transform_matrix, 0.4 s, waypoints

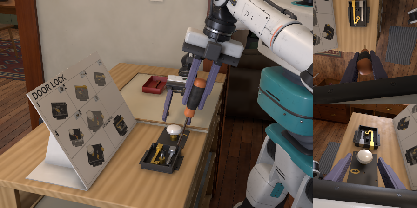R 381 -175 66, 38 73 -58, 89 -46 1, 74. L 425 131 266, 23 -7 -97, -93 29 -24, 29. Base. Camera 673 896 610, -18 -90 -40, -98 19 2
right matrix: 0.258 0.890 0.376 0.381 0.514 -0.456 0.726 -0.175 0.818 0.006 -0.575 0.066; gripper: 0.074
left matrix: -0.294 -0.927 0.234 0.425 -0.956 0.286 -0.068 0.131 -0.004 -0.244 -0.970 0.266; gripper: 0.029
base: 0.000 0.000 0.000

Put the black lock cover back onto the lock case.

right matrix: 0.256 0.893 0.369 0.399 0.515 -0.449 0.730 -0.139 0.818 0.003 -0.575 0.034
left matrix: -0.294 -0.927 0.235 0.425 -0.956 0.286 -0.069 0.131 -0.003 -0.245 -0.970 0.266; gripper: 0.001
